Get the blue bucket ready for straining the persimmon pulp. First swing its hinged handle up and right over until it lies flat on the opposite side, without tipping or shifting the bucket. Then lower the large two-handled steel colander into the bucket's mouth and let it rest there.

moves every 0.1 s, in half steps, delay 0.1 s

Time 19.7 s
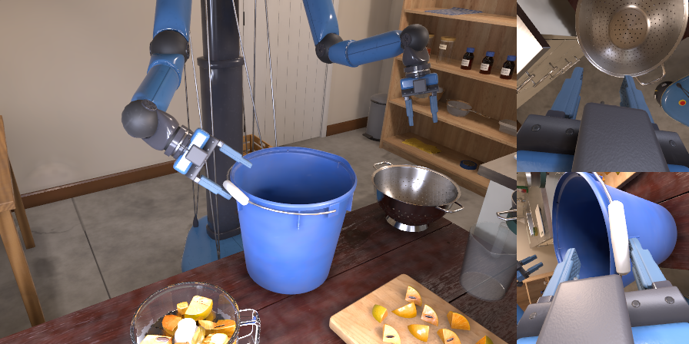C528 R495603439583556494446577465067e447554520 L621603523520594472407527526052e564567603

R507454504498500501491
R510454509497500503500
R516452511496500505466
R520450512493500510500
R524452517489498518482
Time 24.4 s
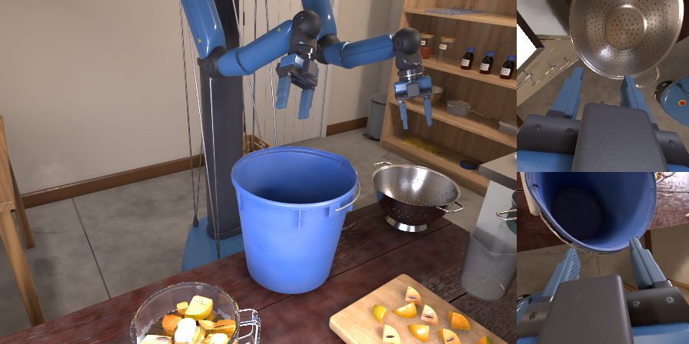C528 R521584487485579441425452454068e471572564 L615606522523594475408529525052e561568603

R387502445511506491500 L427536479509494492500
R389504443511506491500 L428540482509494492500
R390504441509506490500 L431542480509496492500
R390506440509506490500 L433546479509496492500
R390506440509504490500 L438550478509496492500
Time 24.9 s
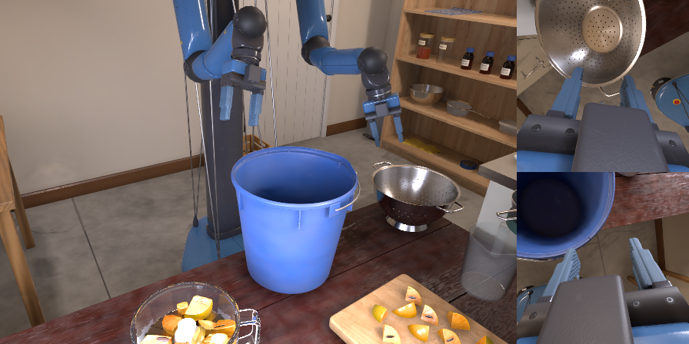C528 R490585471492587451418466453068e459574560 L595617516531594484409534524052e552569601

R390508440511504491500 L451552482506496493500
R392508440510504493500 L469548485505498495500
R401508445509504492500 L486538492
R414508451506504493500 L497524495500500500500
R434504462504504495500 L502512499
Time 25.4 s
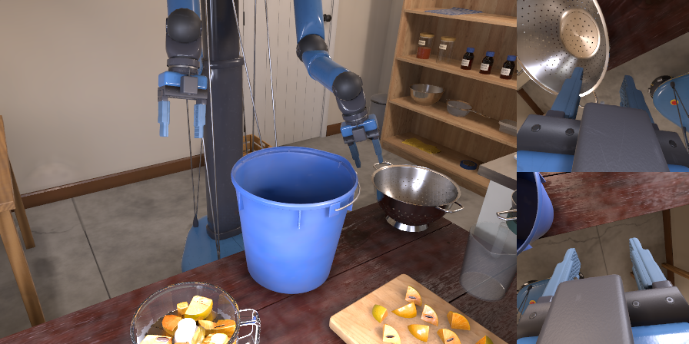C528 R460588455499592460414479454068e452571548 L584630511537593491411538524052e548567595

R453502474503502497500
R475500487
hold
R500498500500502500500
hold
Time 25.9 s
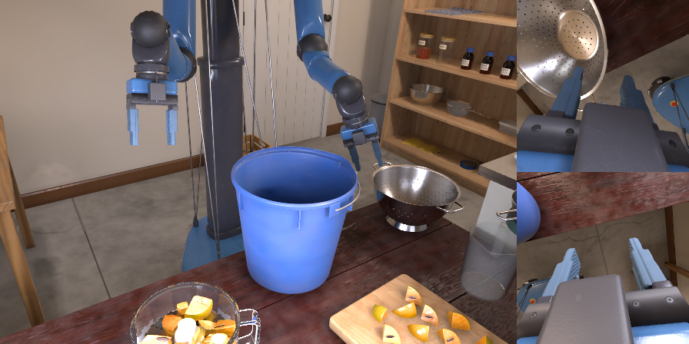C528 R449589448501593463413482454068e448568542 L584631511537593490410538523052e548566595

hold
L504512499
L511526499
L518540497
L520552495
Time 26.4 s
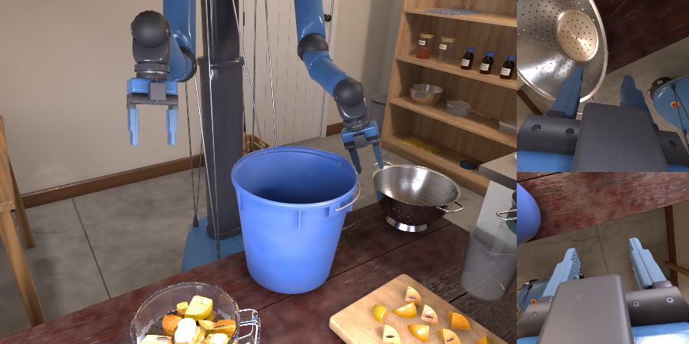C528 R449588448500593463412482455068e448568542 L585634511537593491410538523052e548566594

L521554493
L520548495500500500478
L513532498
L507520498
hold
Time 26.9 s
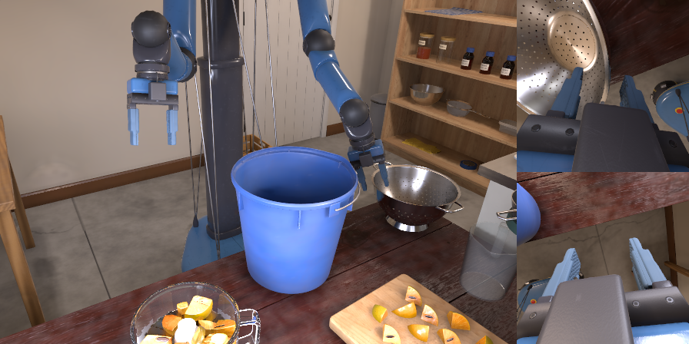C528 R449589448500593463412482455068e448568542 L591647510537593491410538523052e552561587

hold
L499500502
L499500502500500500470
hold
L500500500
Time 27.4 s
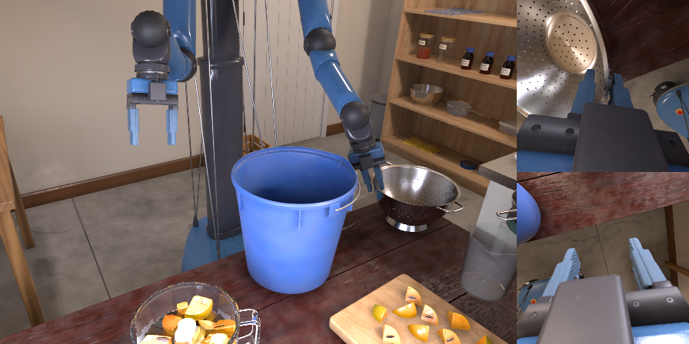C528 R449588448500593463412482455068e448568542 L591649510537593491410538523016e552561586

hold
hold
hold
L500484500
L500464500
L501438496
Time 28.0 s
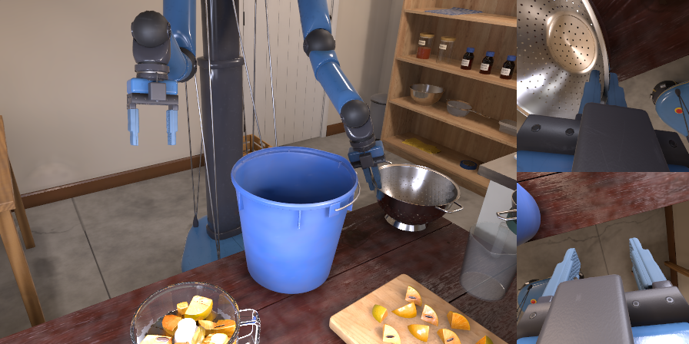C528 R449589448500593463412482455068e448568542 L591647510536593491410537524011e552561587

L498416499
L496402499499502498500
L496396499499504498500
L494394498499504496500
L492396498499504496500
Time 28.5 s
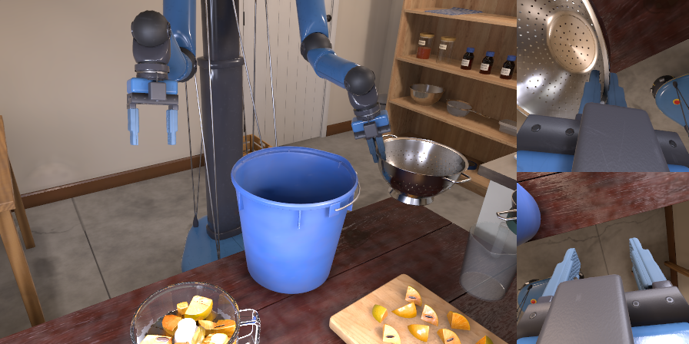C528 R449588448500593463412482455068e448568542 L590622509535593490410537525011e551565593

L489396495499506498500
L485396494499508498500
L479394492499510496500
L472398490499512496500
L455408481499514498500
